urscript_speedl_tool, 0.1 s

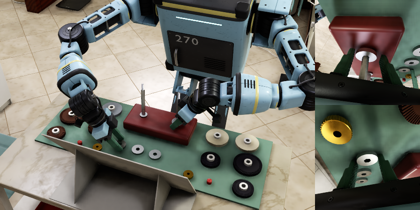R -133 935 898, 50 87 0, 2 -1 100, 42. L 74 891 959, -42 86 29, -58 -1 -81, 52. Camera 1819, 0 65 76, 100 0 0

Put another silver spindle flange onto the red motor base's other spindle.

speedl(in_tool([-0.001, 0.000, 0.000, 0.00, 0.00, 0.00]), a=5) # right
rq_move(240) # right
speedl(in_tool([0.000, 0.000, 0.000, 0.00, 0.00, 0.00]), a=5) # left
rq_move(125) # left
